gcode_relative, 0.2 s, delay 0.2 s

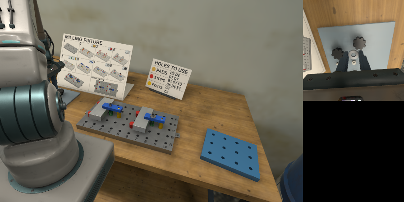R 434 322 85, 1 1 -100, -100 0 -1, 25. Base. Camera -131 -283 552, 80 15 -58, 25 -96 9

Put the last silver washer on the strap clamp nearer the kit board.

G91 G1 X-3.0 Y-44.6 Z12.6 A0.0 B0.0 C0.0 S13.7
